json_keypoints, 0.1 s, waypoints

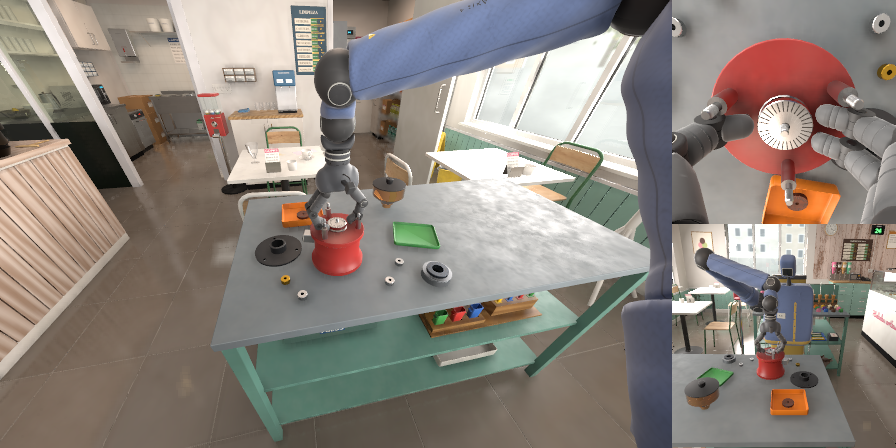R 667 -82 975, 0 0 -100, -21 98 0, 56, tips 0 -40 164, 15 39 166, -15 39 166. Camera 143 -15 1335, 82 -10 -57, -12 -99 0
{"arm": {"points": [666.2, -82.6, 1095.3, 674.6, -119.6, 975.2, 658.8, -44.9, 975.4], "thumb": [0.0, -40.1, 163.7], "index": [15.2, 38.8, 165.6], "middle": [-15.2, 38.7, 166.1]}}

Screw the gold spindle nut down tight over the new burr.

{"arm": {"points": [666.9, -82.6, 1096.1, 674.6, -119.0, 976.0, 658.3, -45.4, 976.3], "thumb": [0.0, -39.1, 163.7], "index": [15.2, 38.7, 165.8], "middle": [-15.2, 38.4, 166.2]}}
